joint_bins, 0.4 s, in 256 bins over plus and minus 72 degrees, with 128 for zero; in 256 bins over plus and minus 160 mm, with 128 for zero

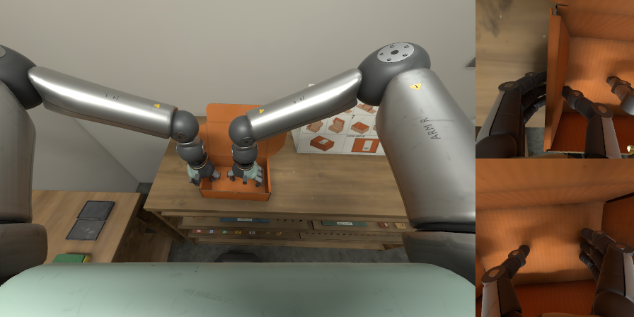R joints 103 9 -118 111 -66 -5 -78, 455 -31 22, 16 -5 -99, -5 -100 4, 83, tips 0 -51 145, 23 50 147, 0 50 147, -23 49 146. L joints 108 29 -122 123 -61 -7 -94, 447 126 34, 14 -1 -99, -6 -100 0, 18, tips 0 19 142, 23 -16 145, 0 -16 145, -23 -16 145. Torso joints 738. Base. Head 0 53. Camera 124 0 597, 61 0 -80, 0 -100 0

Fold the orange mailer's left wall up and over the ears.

128 128 128 128 128 128 128 166 128 128 128 128 128 128 128 128 128 128 128 128 130 129 129 130 127 130 129 6 128 128 128 128 128 128 128 128 128 128 128 128 128 128 128 128 128 128
